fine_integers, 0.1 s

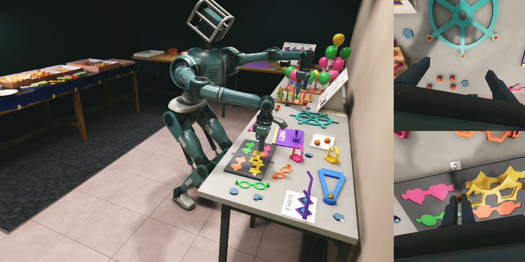R 581 -293 773, 0 0 -100, 28 -96 0, 9. L 501 360 883, 0 0 -100, 0 -100 0, 110. Base. Camera 1036 -1296 1349, -58 70 -42, 77 64 1
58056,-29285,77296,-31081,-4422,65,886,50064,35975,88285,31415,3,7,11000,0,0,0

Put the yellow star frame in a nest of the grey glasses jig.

59357,-31311,76396,-31204,-3985,36,38,50065,35987,88260,31414,3,-4,11000,-31,22,0
